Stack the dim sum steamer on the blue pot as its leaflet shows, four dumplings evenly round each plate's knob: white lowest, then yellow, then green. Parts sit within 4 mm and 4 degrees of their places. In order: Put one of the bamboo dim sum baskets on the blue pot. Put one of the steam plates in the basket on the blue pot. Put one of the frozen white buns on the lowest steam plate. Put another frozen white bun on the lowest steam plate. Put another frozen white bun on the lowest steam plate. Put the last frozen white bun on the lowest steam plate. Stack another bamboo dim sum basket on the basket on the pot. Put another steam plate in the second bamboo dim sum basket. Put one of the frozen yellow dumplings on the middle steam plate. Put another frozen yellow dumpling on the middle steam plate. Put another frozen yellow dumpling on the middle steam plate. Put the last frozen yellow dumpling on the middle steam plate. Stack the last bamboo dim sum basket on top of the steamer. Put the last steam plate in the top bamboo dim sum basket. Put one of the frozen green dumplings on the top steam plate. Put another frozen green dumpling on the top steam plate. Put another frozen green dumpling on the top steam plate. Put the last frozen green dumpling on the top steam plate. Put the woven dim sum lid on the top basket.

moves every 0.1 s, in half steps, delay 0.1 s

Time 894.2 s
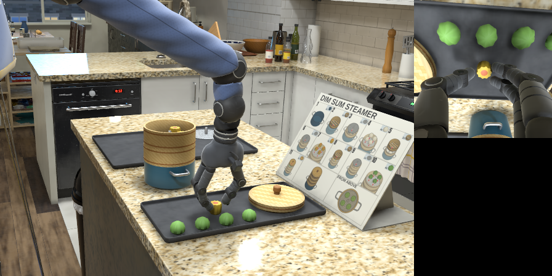C517 R511637556493598516408499460031t500473677i515526679m485525678e432495498

hold
R497500502
hold
Rt500505500i500494499m500496500
Rm500495500
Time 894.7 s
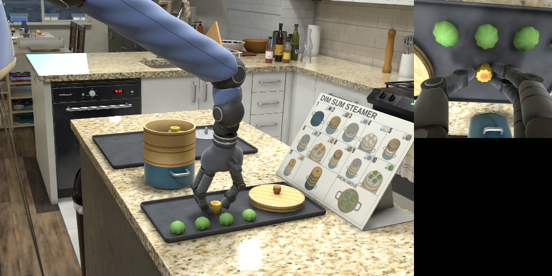C517 R510639556493598516408500460031t500473677i515526679m485525678e432497498

Rt500505500i500494500m500495500
Rt500501500i500499500m500499500
Rt500504498i500498499m500498499
hold
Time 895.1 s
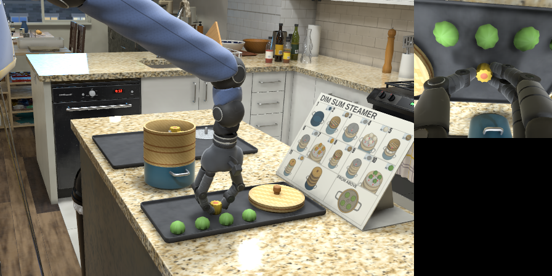C517 R511639556493598516408500460024t500476677i515522679m485522678e432497498

Rt500505499i500497499m500497499
Rt500504499
Ri500496499
hold
